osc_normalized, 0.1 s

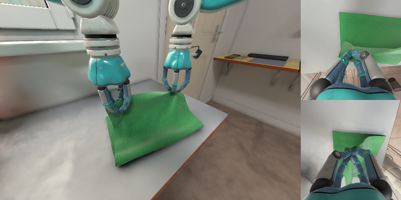R 487 -84 99, 0 -1 -100, -97 24 0, 2, tips 0 -8 123, 12 0 123, 0 8 123, -11 0 123. L 379 87 100, 1 0 -100, 97 -24 1, 3, tips 0 7 124, 4 0 127, 0 -9 126, -11 0 125. Base. Head 0 33. Camera 167 0 260, 84 0 -55, 0 -100 0

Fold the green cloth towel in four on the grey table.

[0.050, 0.025, -0.096, 0.000, 0.000, 0.000, 1.00, 0.000, 0.000, 0.000, 0.000, 0.000, 0.000, 0.000, 0.000, 0.000, 0.000, 0.000, 0.000, 0.051, 0.025, -0.098, 0.000, 0.000, 0.000, 1.00, 0.000, 0.000, 0.000, 0.000, 0.000, 0.000, 0.000, 0.000, 0.000, 0.000, 0.000, 0.000, 0.000, 0.000, 0.000, 0.000, 0.000]
